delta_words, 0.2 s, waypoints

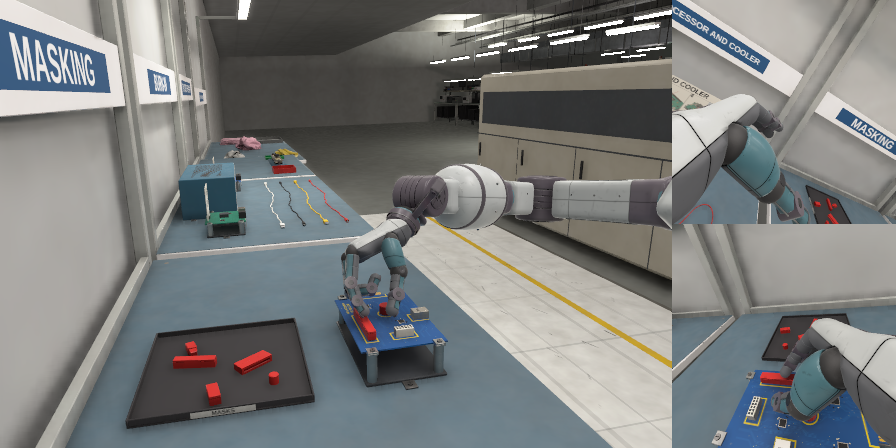R 59 346 755, 6 75 -65, -99 -5 -14, 14, tips 21 35 153, 24 83 155, 9 54 93. L 251 76 248, -59 34 73, 80 26 53, 119, tips 21 13 152, 30 -130 154, 6 -130 154. Base. Camera 434, -1 26 97, 100 3 0

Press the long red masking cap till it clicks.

R up 8 near 2 tipaway 1 tipright 2 close 1t500500500i496497500m500500499 L left 3 down 1 away 1 tipaway 0 B500501500
